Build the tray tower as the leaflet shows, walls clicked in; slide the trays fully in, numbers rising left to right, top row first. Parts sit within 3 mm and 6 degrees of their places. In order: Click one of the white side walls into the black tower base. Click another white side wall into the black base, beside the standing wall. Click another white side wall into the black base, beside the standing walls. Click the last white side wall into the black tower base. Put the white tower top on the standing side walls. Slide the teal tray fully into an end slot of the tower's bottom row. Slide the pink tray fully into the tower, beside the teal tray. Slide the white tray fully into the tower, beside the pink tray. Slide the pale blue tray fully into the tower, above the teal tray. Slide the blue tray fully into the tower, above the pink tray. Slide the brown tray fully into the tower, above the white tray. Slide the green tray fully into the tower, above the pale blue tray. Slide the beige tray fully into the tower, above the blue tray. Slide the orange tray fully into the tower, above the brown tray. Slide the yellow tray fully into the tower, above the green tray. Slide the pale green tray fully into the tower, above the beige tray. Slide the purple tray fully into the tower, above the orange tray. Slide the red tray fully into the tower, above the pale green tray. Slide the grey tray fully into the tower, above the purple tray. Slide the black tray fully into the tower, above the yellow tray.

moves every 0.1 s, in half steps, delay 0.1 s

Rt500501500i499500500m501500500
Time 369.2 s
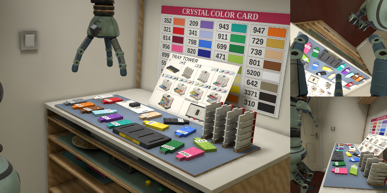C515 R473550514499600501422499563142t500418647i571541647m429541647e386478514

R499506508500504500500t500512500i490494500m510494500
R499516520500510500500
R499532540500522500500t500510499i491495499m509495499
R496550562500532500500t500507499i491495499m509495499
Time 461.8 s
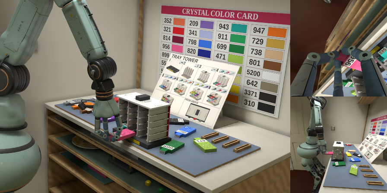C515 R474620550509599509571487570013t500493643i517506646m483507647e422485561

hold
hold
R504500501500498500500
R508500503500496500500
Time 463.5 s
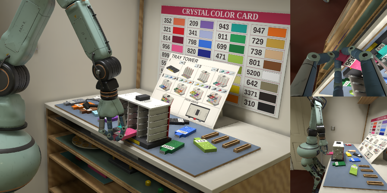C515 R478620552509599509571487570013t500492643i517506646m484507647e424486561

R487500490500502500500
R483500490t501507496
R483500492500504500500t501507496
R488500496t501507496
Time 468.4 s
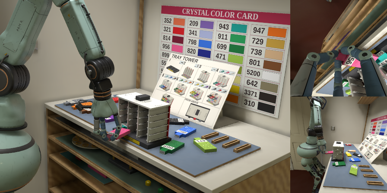C515 R473619550510599510563485576014t500491644i517504646m484507646e421485561

R502500502500484500500t501503498
R502500500500484500500t501504498
R502500500500486500500t501504499
R500500500500492500500t501503499
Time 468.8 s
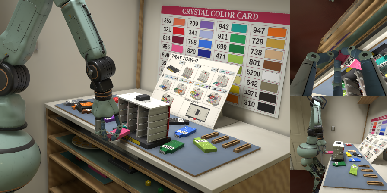C515 R474619550509599511554485583014t500491643i517506646m483506646e421485561

R496500497t501503498i474500487
Rt501503498
R496500497t501503499
Rt501503499i476496487m527496486
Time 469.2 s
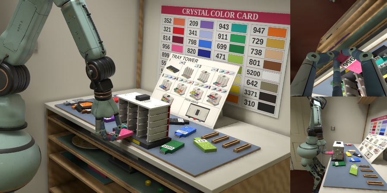C515 R473619550509599512552485584014t500492643i515510646m481503646e421485560

Rt501502499i478492487m528499486
Rt501502499i479490488m529500486
Rt501501499i480489488m529501486
Ri480489488m530501486
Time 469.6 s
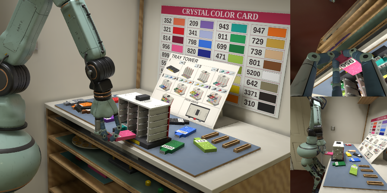C515 R473619549509599512552485584014t500492643i514512646m481502646e421485560

R499500496i479489488m530501486
R498498488
R505494474500506502500t501502499i477492487
R517492462500514502500t501502499i476494487m527497486
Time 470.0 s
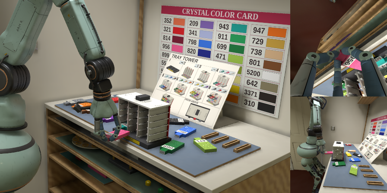C515 R473619547509599511552486584014t500491643i518506646m484507646e421485560

R537492450501524504500t501502499i474496487m526495486
R554492441501534506500t501502499i473498487
R569492437499538506500t501502499m525493486
R575492439497536506500t501502499
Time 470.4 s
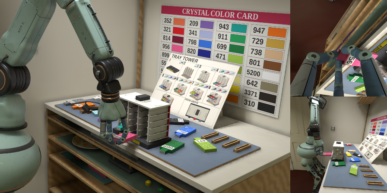C515 R482617536507599511569487571014t500491643i518504646m485509646e426487555

R582492448495530505500t501502499i473499486m524492486
R588490457495522505500t501502499
R592490474493510505500t501502499
R595492484494502503500t501502500i473499487
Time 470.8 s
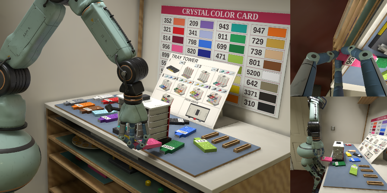C515 R500615525504600507582493557014t500491643i518505646m484508646e437494550

R594498494494494501500t501502500i473499487
R593500500496488501500t501502499m525493486
R588504504496488501500t501502499
R582508505496488499500t501502499
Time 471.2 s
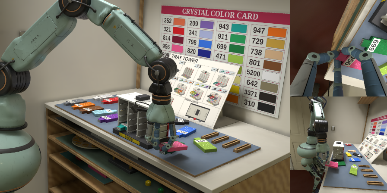C515 R521615523501600503579498561014t500492643i517507646m483506646e449504547

R566512505498490500500t501502499m526495486
R546516504498492500500t501502499
R526516501t501502499i475495487m527497486
R510514501t501502499
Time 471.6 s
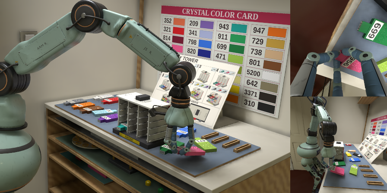C515 R533618524499600501575500567014t500492643i516509646m482505646e458515547

R502508500t501502499i476494487
R500502500500500498500t501502499
Rt501501500m528498486
Rt501501500
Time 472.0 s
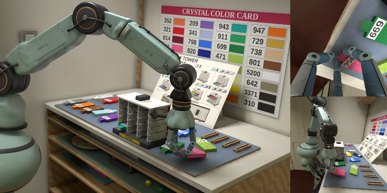C515 R534619524500600501574499567014t500492643i516508646m483505646e460517546

R500500500t501501499i476493487
R500508500t501502499
R500516500t501502499
R500522500498502500500t501502499
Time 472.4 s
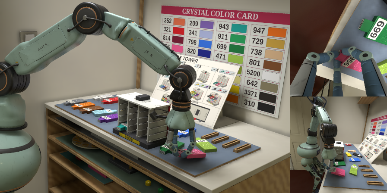C515 R534621524500600501575499567014t500491643i516508646m483505646e460517546

R500526500t501502499
R500524500t501502499
R500516500t501502499
R500508500t501502499
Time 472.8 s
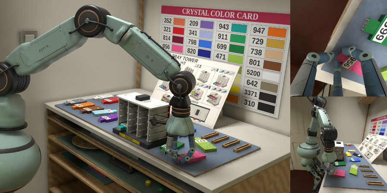C515 R534626524500600500575500566014t500491644i516508646m483505646e461519546

Rt501503499
R500500500500500502500t501503499
Rt501503499i476493487
Rt501503498m527498486
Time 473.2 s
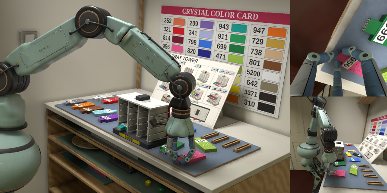C515 R534626524500600500575500566014t500491644i516508646m483505646e462519546

Rt501502498i481493490m522496489
Rt500501500i492498497m509499497
Rt500499500i501501500m499501500
R500500500500502500500t500497500i502502500m498502500
R498500500500504500500t500495500i504503500m496503500
R498500498500506500500t500487502i508506500m493507500
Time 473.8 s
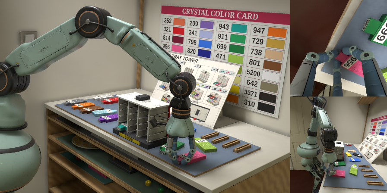C515 R534626524500600500576500565019t500489644i519509646m480506647e462520546

R498500498500506500500t500487502i507506500m494507500
R500500498500506500500i502503500m498505500
R500500498500506500500t500495501m501502500
Ri498499500
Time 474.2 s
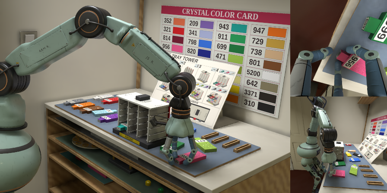C515 R534626524500600500579500562038t500475646i525514646m475513647e462519546

R498500500500502500500
R498500500500502500500
hold
hold
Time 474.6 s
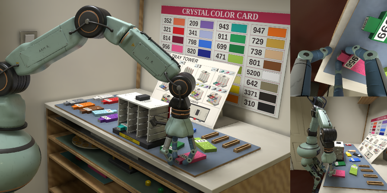C515 R534626524500600500580500560037t500474647i523513646m477513646e461519546

R504500501t500511500i491495500m509495500
R506500503t500512500i490495500m510495500
R505500505t500511500i489494500m511494500
Rt500501499i496499498m504498498
R502502502t500505496i488495493m512495493
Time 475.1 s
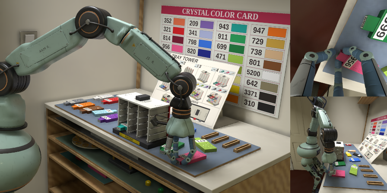C515 R534626524500600500580500560021t500485647i518508648m482509648e462520546

Rt500511492i480491486m521490486
Rt500515490i475488483m526488483
Rt500511493
hold
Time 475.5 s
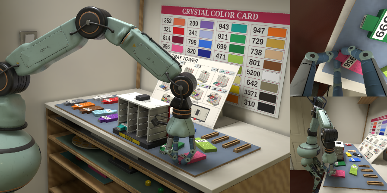C515 R535626524500600500580500560014t500490642i517505645m483505645e462520546

Rm525491485
Ri476491486
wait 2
R500498500
R500492500
R498486500
R488476500500504498500t500509495
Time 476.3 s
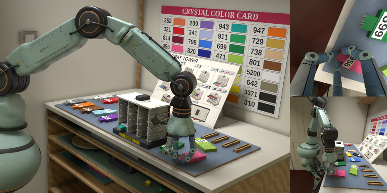C515 R535625524500600500580500560014t500491642i517505645m483505645e462520546

R473466502500512498500i475492485
R447464505502522500500
R420466507502532500500
R396468508504538499500m526492484
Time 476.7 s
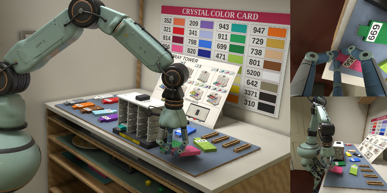C515 R526618525501600501587499550014t500491642i517505645m483505645e456512548

R379472512504538499500
R373476517504520499500
R374482523506496497500
R382492539505470495500
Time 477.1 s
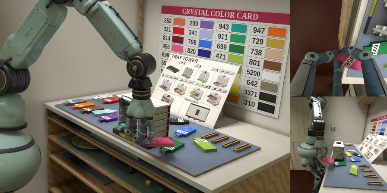C515 R500612529504600503595495532014t500491642i517505645m483505645e438495552

R392500554503452494500
R408510568503446496500
R430518573503452496500
R453524562501464496500
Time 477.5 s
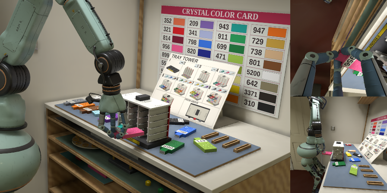C515 R478613542507599507579490561014t500491642i517505645m483505645e422485558

R472526543500476498500
R489522523502488500500
R499516508t500508496i474493485m527493484
R502510502
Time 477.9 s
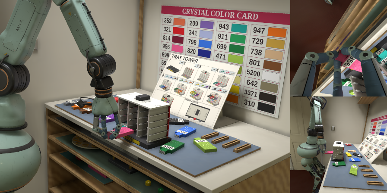C515 R473618550508599508568489572014t500491642i517505645m483505645e419485562

hold
hold
hold
R502500500
R506502503500500498500
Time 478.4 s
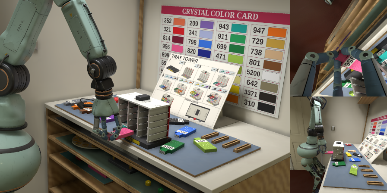C515 R473619550508599509568488572014t500491642i517505645m483506645e421485561

R510502503
R510500501
R512500502
R512500502
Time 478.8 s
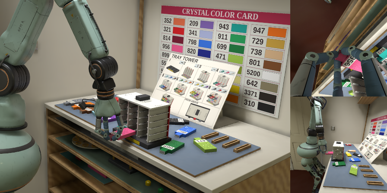C515 R475619550509599509568488572014t500491642i517505645m483506645e422485561

R512500500i473493485
R508500503
R505500507500502500500t500507496i473494484
R503498508500504500500
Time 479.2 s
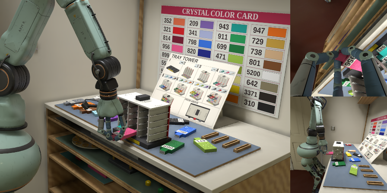C515 R477619551508599509568488572014t500491642i517505645m483506645e423486561

R501498506
hold
Ri472494484
hold
R500500502500502498500m527492483
R503502510500506498500
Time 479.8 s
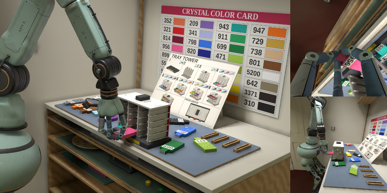C515 R478619552508599508569488571014t500491642i517506645m483506645e423486562

R509504523502508498500t500506497
R522504535504508499500i472494483
R531504540504508497500
R531504536
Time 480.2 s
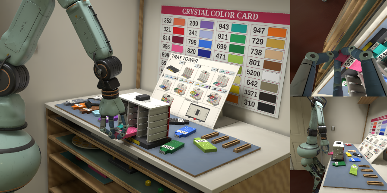C515 R480620556510599509573486567014t500491642i517506645m483506645e424487563

R527502526503502496500m528492483
R515500512
hold
hold
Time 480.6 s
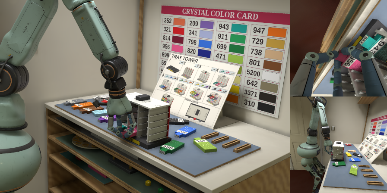C515 R486620562512599510574484565014t500491642i517506645m483506645e427488565

R502500502t500504498i482493490m518493490
R505500505t500501499i495499498m505499498
R507500507t500499500i501501500m499501500
R505498507t500497500i503502500m497502500
